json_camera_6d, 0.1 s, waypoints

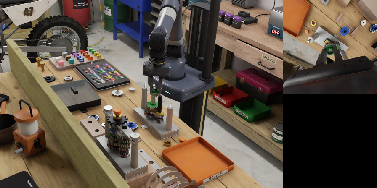R 61 -20 1583, -3 87 49, -99 -9 9, 26. Base. Camera 959, 3 -87 -49
{"arm": {"position": [0.061, -0.020, 1.583], "rotation": [-0.121, 0.479, -0.870, -0.992, -0.088, 0.089], "gripper": 0.026}, "base": [0.000, 0.000, 0.000]}

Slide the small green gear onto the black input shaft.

{"arm": {"position": [0.085, -0.022, 1.597], "rotation": [-0.086, 0.482, -0.872, -0.996, -0.071, 0.059], "gripper": 0.000}, "base": [0.000, 0.000, 0.000]}
